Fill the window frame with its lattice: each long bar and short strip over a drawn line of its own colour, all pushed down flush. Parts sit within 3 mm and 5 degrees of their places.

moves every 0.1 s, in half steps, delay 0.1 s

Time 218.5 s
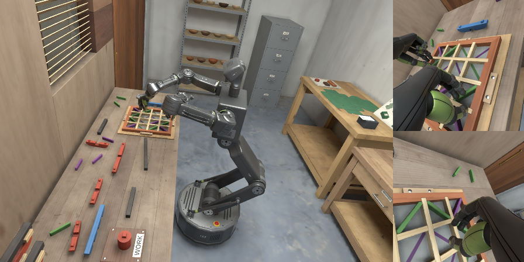C533 R437722642509599509429500571017t515531624i524563625m506562626r490541566l479539560e505665674 L485722623499600500576500435016t515468625i524437626m506437625r491461565l479462558e490651535

Lr499499501
hold
L504498502r500499501
L504498502
hold
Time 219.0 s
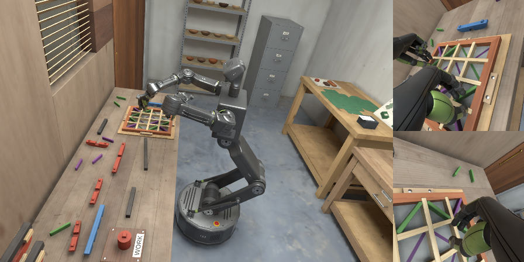C533 R437722641509599509429500571017t515531624i524563625m506562626r490541566l479539560e505665674 L485722623499600500576500435016t515468625i524437626m506437625r490460566l479461560e490651535

hold
B500498503
B499490512
B498480526
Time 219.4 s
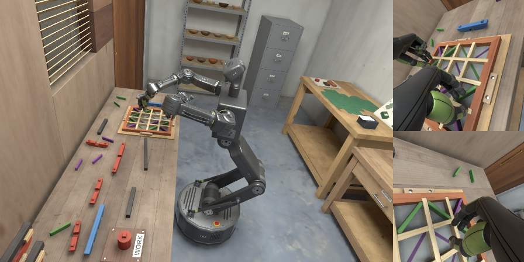C533 R436722640509599509428500569017t515531624i524563625m506562626r490541566l479539560e504665675 L485723622499600500577500436016t515468625i524437626m506437625r490460566l479461560e491651536

L504498506 B497469540
L506498508498500500500 B496460551
L504498506 B496452560
B496447568
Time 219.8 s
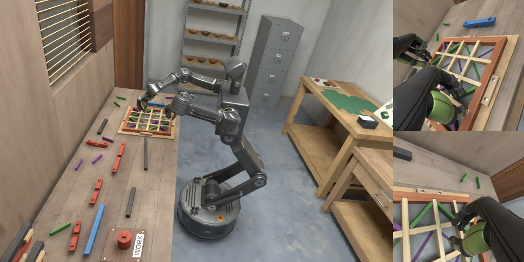C533 R436722635507599510419500559017t515531624i524563625m506562626r490541566l479539560e498665679 L487722625500600499585500448016t515468625i524437626m506437625r490460566l479461560e505651540

B496444572
B496441575
B496441575
B497444572
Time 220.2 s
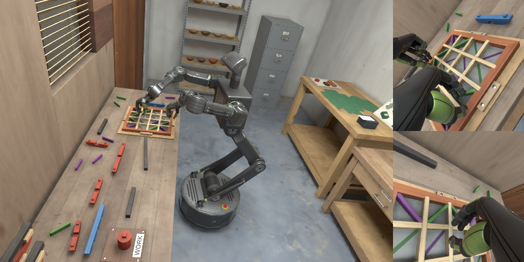C533 R437722626505599511407500536017t515531624i524563625m506562626r490541566l479539560e487665682 L488722628500600499596500470016t515468625i524437626m506437625r490460566l479461560e525651548

B497449565
B497456557
B497463548
B497472536
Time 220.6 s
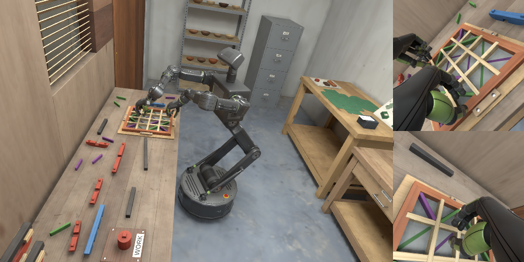C533 R437722620503599512403500522017t515531624i524563625m506562626r490541566l479539560e478665683 L488723630500600499599500485016t515468625i524437626m506437625r490460566l479461560e539651558

B498483523
R504496498 B499493511
B496495508
B490490517
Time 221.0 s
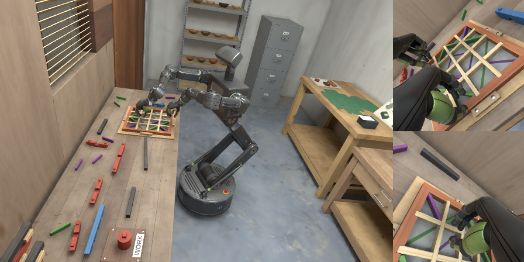C533 R439722618502599512402500518017t515531624i524563625m506562626r490541566l479539560e476665683 L489723630500600499599500490016t515468625i524437626m506437625r490460566l479461560e543651561

B483482532
B477474545
B472466556
B468461565
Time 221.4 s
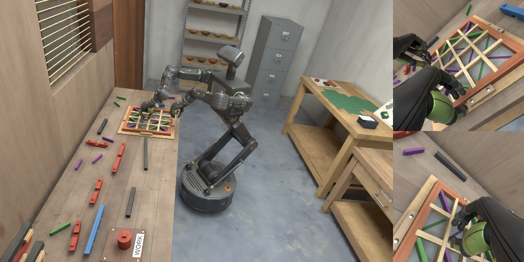C533 R452722613500599512400500503017t515531624i524563625m506562626r490541566l479539560e478665684 L500722633500600499600500505016t515468625i524437626m506437625r490460566l479461560e560651571

B466458570
B464456574
B464455576
B465456575
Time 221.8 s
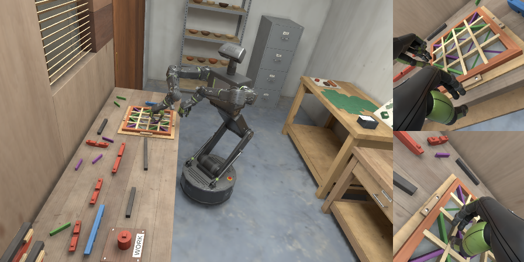C533 R469722609498599512401500483017t515531624i524563625m506562626r490541566l479539560e482665684 L512723638500600499597500524016t515468625i524437626m506437625r490460566l479461560e586651592

B467459569
B470463562
B473468554
B479475542
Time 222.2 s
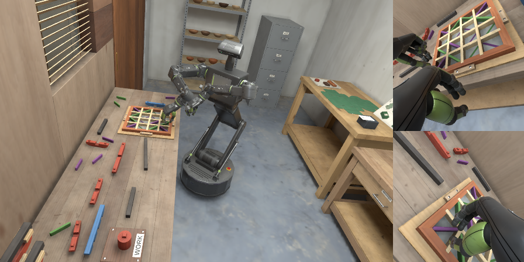C533 R486722610496599511407500465017t515531624i524563625m506562626r490541566l479539560e485666685 L523722646501600499591500542016t515468625i524437626m506437625r490460566l479461560e605651615

B485483530
B492491517
hold
hold
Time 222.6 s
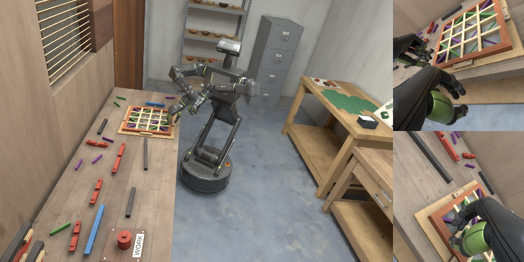C533 R491722610495599511409500459017t515531624i524563625m506562626r490541566l479539560e485666685 L526723649501600499588500548016t515468625i524437626m506437625r490460566l479461560e610651622

hold
hold
hold
hold
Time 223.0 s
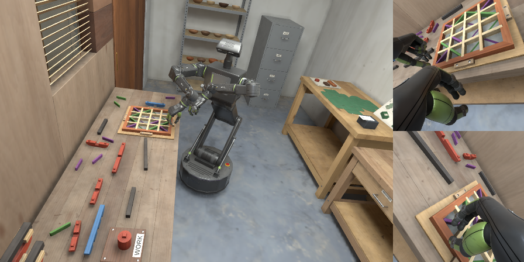C533 R491722610495599511409500459017t515531624i524563625m506562626r490541566l479539560e485665685 L526723649501600499588500548016t515468625i524437626m506437625r490460566l479461560e609651622

L501498502
hold
hold
hold
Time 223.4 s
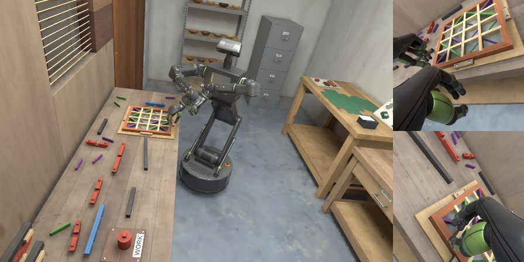C533 R491722610495599511409500459017t515531624i524563625m506562626r490541566l479539560e485665685 L526723649501600499588500547016t515468625i524437626m506437625r490460566l479461560e609651622

R467498530500492500500t500498500i500502500m500502500
R432498558501484502500
R407498578501482502500
R401498583502480499500e414492597
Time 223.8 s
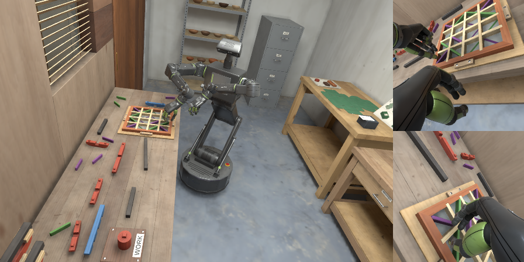C533 R479722620493599511413499451020t515529624i524565625m506564626r490541566l479539560e472665697 L526723649501600499588500548016t515468625i524437626m506437625r490460566l479461560e609651622

R401498583502478499500e422492606
R402498585503478501500e433496610
R404500584503478501500e443502614
R403498582503478501500
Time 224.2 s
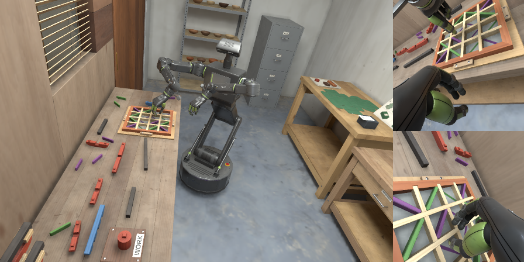C533 R457722638491599511422500437021t515529624i524565625m506564626r490541566l479539560e457664721 L526723649501600499588500547016t515468625i524437626m506437625r490460566l479461560e610651622

R405498581503478501500
R403498582501478502500
R403498582501478502500
R403498582501478502500e493510599
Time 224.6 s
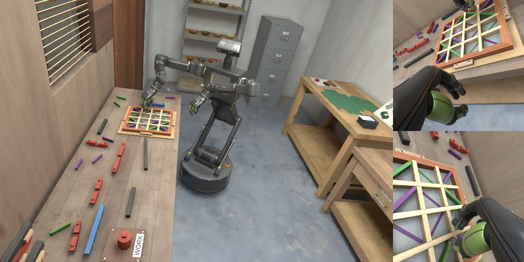C533 R436723656488599511434500425021t515529624i524565625m506564626r490541566l479539560e451668746 L525722649501600499588500547016t515468625i524437626m506437625r490460566l479461560e610651622

R405498581501478502500
R403498582502478504500
R403498582502478504500
R403498582501478502500
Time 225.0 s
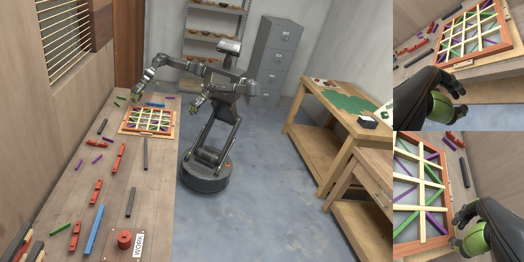C533 R414723673485598509447500415021t515529624i524565625m506564626r490541566l479539560e451671764 L526723649501600499588500547016t515468625i524437626m506437625r490460566l479461560e610651622

R404498584501478502500
R405498583502478504500
R403496582502476504500
R403498582502476504500
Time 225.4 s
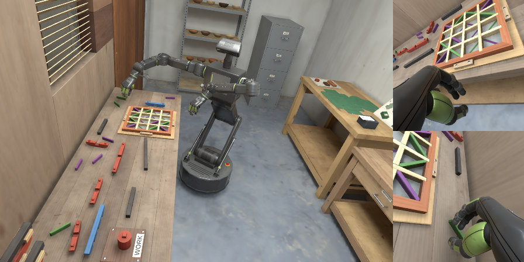C533 R392723691483598507461500408021t515529624i524565625m506564626r490541566l479539560e453673771 L526722649501600499588500548016t515468625i524437626m506437625r490460566l479461560e610651622

R406500580502478504500e496498480
R413502575502480504500
R427504563502482504500
R445512548501486502500
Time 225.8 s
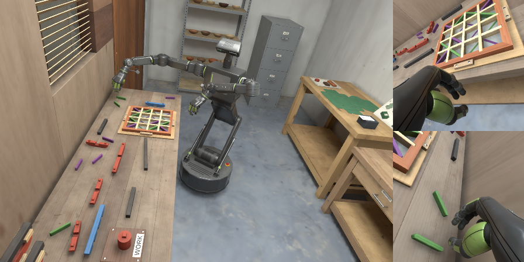C533 R373724707481598505476500403021t515529624i524565625m506564626r490541566l479539560e451674764 L526723649501600499588500548016t515468625i524437626m506437625r490460566l479461560e610651622

R470508526501492502500
hold
hold
R504494505
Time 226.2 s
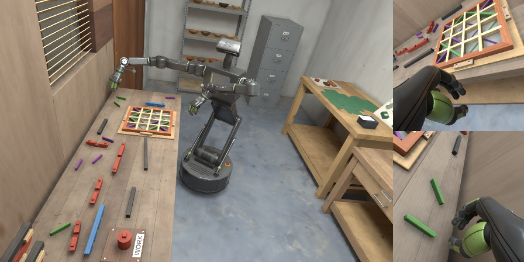C533 R369726710480598504479500402021t515529624i524565625m506564626r490541566l479539560e451675758 L526723649501600499588500548016t515468625i524437626m506437625r490460566l479461560e610651622

R508496503
R529500501
R549506498500502500500
R556520499
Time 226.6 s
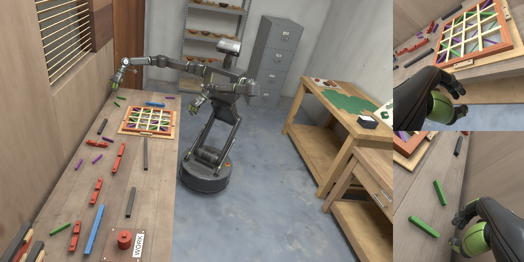C533 R375727710480598505478500402021t515529624i524565625m506564626r490541566l479539560e452675767 L525723649501600499588500547016t515468625i524437626m506437625r490460566l479461560e610651622

R552536499498502501500
R532546499
R513546501
R504538500
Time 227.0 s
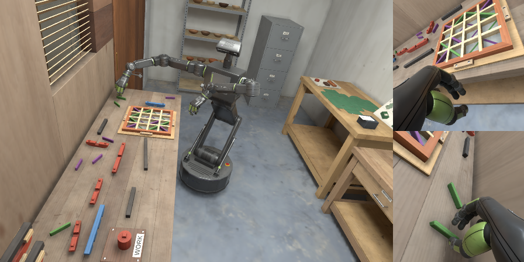C533 R381736710480598505478500403021t515529624i524565625m506564626r490541566l479539560e454677774 L526722649501600499588500548016t515468625i524437626m506437625r490460566l479461560e610651622

R504526500t500505500i500496500m500494500
R504514500
R504504500t500505500i500496500m500494499
R503500501t500505500i500496500m500494499
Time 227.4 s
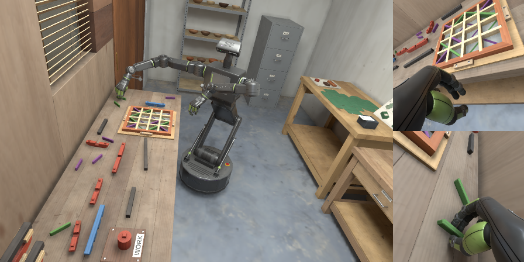C533 R381741710480598504478500403011t515533624i524561625m506559625r490541566l479539560e454678774 L526723649501600499588500547016t515468625i524437626m506437625r490460566l479461560e610651622

Rt500504500i500496500m500495500
Rt500499500i500495500m500501500
Ri500495500m500501499
Rt500503499i499500500m500498499
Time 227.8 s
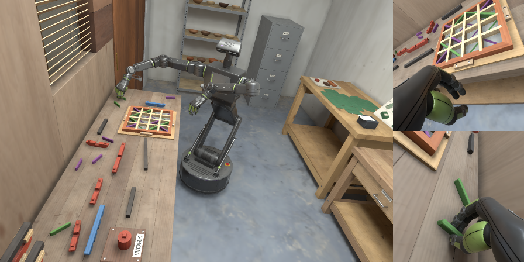C533 R381741709480598504478500403008t515533625i524556626m506558625r490541566l479539560e454678774 L526723649501600499588500548016t515468625i524437626m506437625r490460566l479461560e610651622

Rt501509498i499500499m500495499r500500499l500500499
R504496500t501511497i499499499m500495499r500500497l500500497
R506494499t501509498i499497499l501500497
Rm499495498r500500497
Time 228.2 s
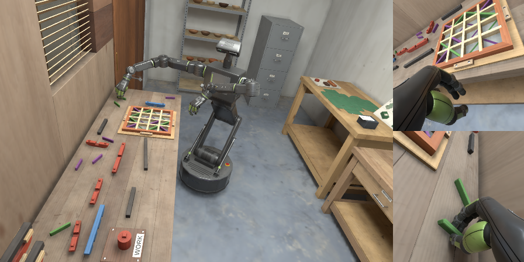C533 R381741709480598504478500403006t515536624i524558625m507557626r490540563l479539557e454678774 L526723649501600499588500547016t515468625i524437626m506437625r490460566l479461560e610651622

Rt500507498r500500497l501501497
hold
Rr500500497l500500498
Rl500500498
R504494500
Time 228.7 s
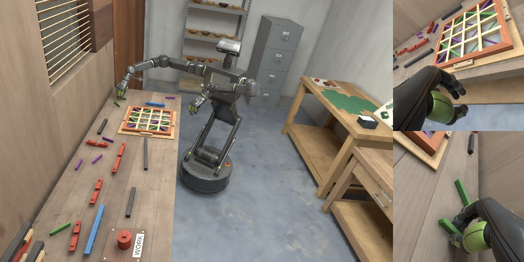C533 R381741709480598504478500403006t515536625i523558625m506556626r490540559l479540554e454678774 L526723649501600499588500547016t515468625i524437626m506437625r490460566l479461560e610651622

R504476500r500501498l500501499
R503450501
R511432495500502500500
R530426485501506502500r499501499l500501499
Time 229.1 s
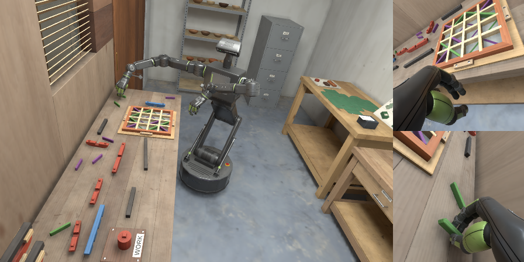C533 R382732709480598504477500403006t515536625i523558625m506556626r490541558l479540553e454676776 L526723649501600499588500548016t515468625i524437626m506437625r490460566l479461560e610651622

R555436467501510502500
R579460452502516504500
R598480440502520504500
R605492436502522504500
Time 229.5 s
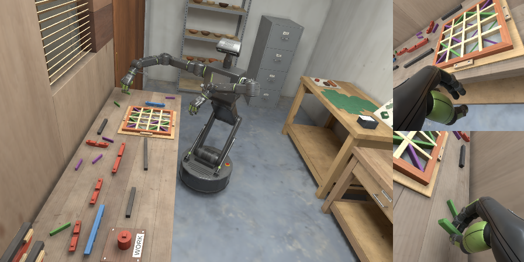C533 R397723700478597508467500406006t515536625i523558625m506556626r490542557l478541552e456676781 L526722649501600499588500548016t515468625i524437626m506437625r490460566l479461560e610651622

R609498435502522504500
R609498435501522502500t499507498e491490474 Le496500502
R608498433501522502500
R606496434502522504500
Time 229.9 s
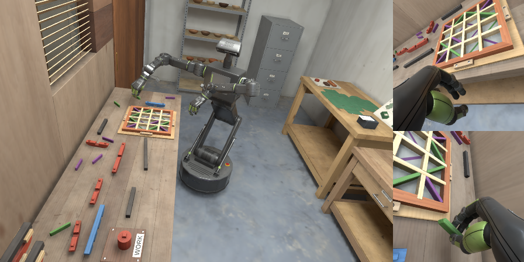C533 R420723685477596513452500412006t515536625i523558625m506556626r490542557l478541552e454674776 L526723649501600499588500548016t515468625i524437626m506437625r490460566l479461560e610651622

R607500436503522503500
R609498435502522504500
R605500436502522504500e486482395
R597506442503520501500e494480391
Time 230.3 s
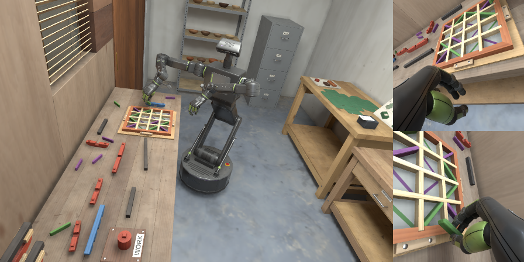C533 R442723672476595518439500421006t515536625i523557625m506556626r490542557l478541552e451671757 L526723649501600499588500548016t515468625i524437626m506437625r490460566l479461560e610651622

R581516451503518501500
R561530465501512502500
R537528479500508500500
R516512493
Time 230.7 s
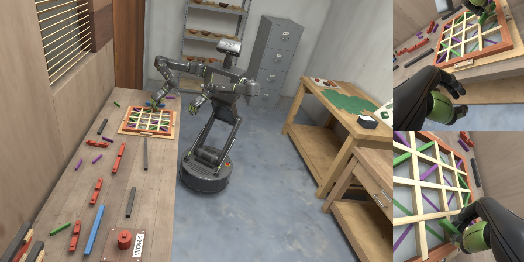C533 R456729663477595521431500427006t515536625i523557625m506556626r490542557l478541552e451671740 L526723649501600499588500548016t515468625i524437626m506437625r490460566l479461560e609651622

R504500500
Rt499507498i500497499m500494497
hold
R503498501500496500500
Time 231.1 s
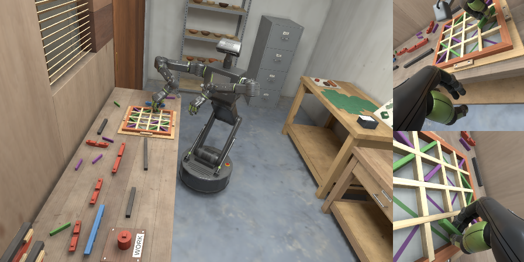C533 R456729663478595521431500428006t515535625i524557625m506556625r490542557l478541552e451671740 L526722649501600499588500547016t515468625i524437626m506437625r490460566l479461560e609651622

R505500502501492502500
R508502503501492502500
R508504503501492502500
R505504502501492502500
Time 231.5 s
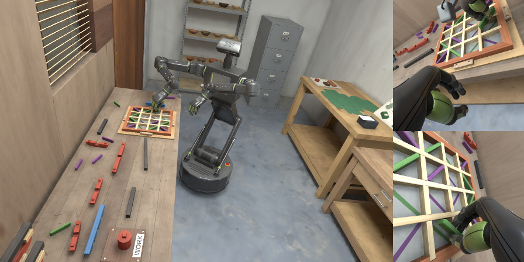C533 R457730664476595521435500424006t515535625i524557625m506556625r490542557l478541552e451671741 L526723649501600499588500548016t515468625i524437626m506437625r490460566l479461560e609651622

R503504501
R503506501500498500500
R504508500
R506508499
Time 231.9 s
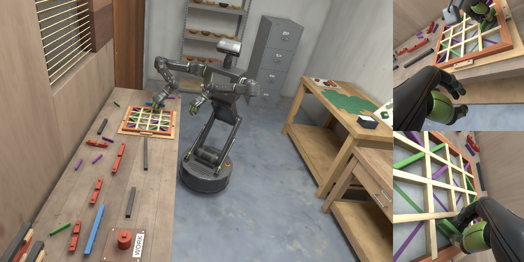C533 R457732664475595520437500422006t515535625i524557625m506556625r490542557l478541552e451672741 L526723649501600499588500548016t515468625i524437626m506437625r490460566l479461560e609651622

R509506496500500500500
R507506495
R504506498
R503508501499500498500
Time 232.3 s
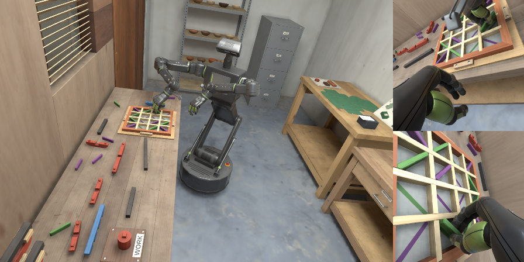C533 R458734663475595520437500423006t515535625i524557625m506556625r490542557l478541552e451673740 L526723649501600499588500548016t515468625i524437626m506437625r490460566l479461560e609651622

R502512504496500495500
R500514504492500491500
R498516505489500490500
R500512504492500491500
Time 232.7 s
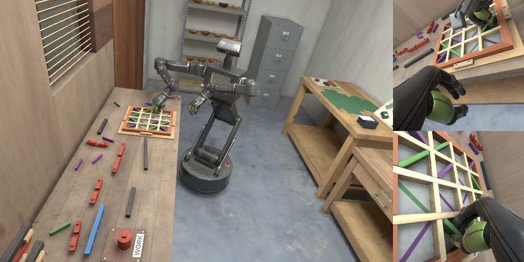C533 R457737663481597515437500423006t514535625i524557625m506556625r490542557l478541552e450675744 L526723649501600499588500548016t515468625i524437626m506437625r490460566l479461560e609651622

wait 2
R503502501t500505498i500498499m500496498
Rt500502500i500499500m500499500
Rt500499500i500501500m500501500
Rt500497500i500504500m500503500
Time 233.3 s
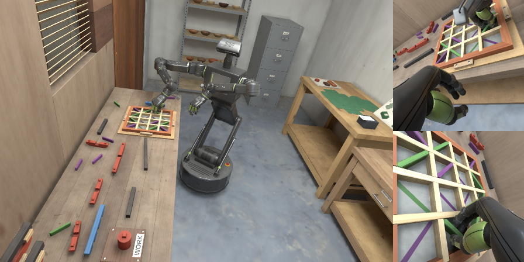C533 R457738663483598514437500423007t514534625i524557625m506557626r490542557l478541552e450675745 L526723649501600499588500548016t515468625i524437626m506437625r490460566l479461560e609651622

Rt500495500i500506500m500505500
Rt500496500
hold
R500498500i501505501
